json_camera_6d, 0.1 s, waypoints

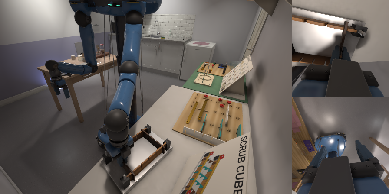R -621 -18 1002, -1 85 52, -90 -24 36, 94. L -99 267 560, -1 85 53, -73 35 -59, 13. Base. Camera 1400, 1 -85 -53
{"right": {"position": [-0.621, -0.018, 1.002], "rotation": [-0.435, 0.468, -0.769, -0.900, -0.238, 0.365], "gripper": 0.094}, "left": {"position": [-0.099, 0.267, 0.560], "rotation": [0.685, 0.391, -0.615, -0.728, 0.354, -0.587], "gripper": 0.013}, "base": [0.000, 0.000, 0.000]}

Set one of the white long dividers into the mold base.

{"right": {"position": [-0.621, -0.017, 1.002], "rotation": [-0.435, 0.467, -0.769, -0.900, -0.238, 0.365], "gripper": 0.094}, "left": {"position": [-0.095, 0.244, 0.548], "rotation": [0.691, 0.391, -0.608, -0.722, 0.352, -0.596], "gripper": 0.013}, "base": [0.000, 0.000, 0.000]}
